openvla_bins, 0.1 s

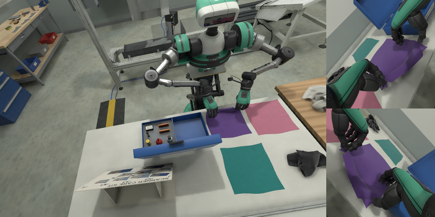R 335 24 1041, 13 62 78, 39 69 -61, 49, tips 15 15 125, 21 79 126, 4 78 126, -13 79 122, -28 81 109. L 505 -5 1024, 13 61 78, 35 -76 54, 0, tips 17 -43 124, 20 -56 125, 7 -48 126, -12 -47 122, -28 -49 109. Base. Camera 1781, -14 -61 -78

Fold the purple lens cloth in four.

128 128 129 128 129 130 129 128 128 128 128 128 128 128 128 128 128 128 128 128 128 128 128 128 129 128 128 128 0 128 128 128 128 128 128 128 128 128 128 128 128 128 128 128 128 128 128
